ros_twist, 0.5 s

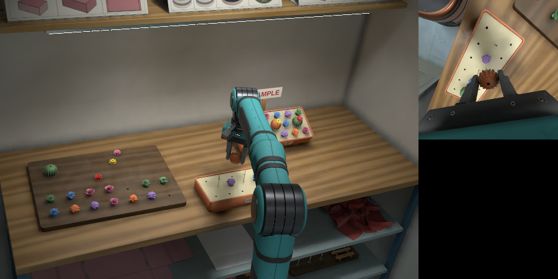R 685 -86 151, 0 1 -100, 57 82 1, 42. Base. Camera -756 440 1190, 81 -24 -54, -22 -97 10

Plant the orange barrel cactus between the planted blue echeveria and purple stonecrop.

twist: {linear: {x: -0.009, y: -0.048, z: -0.038}, angular: {x: 0.00, y: 0.00, z: 0.00}}
gripper: {position: 0.039}
cmd_vel: {linear: {x: 0.000, y: 0.000}, angular: {z: 0.000}}
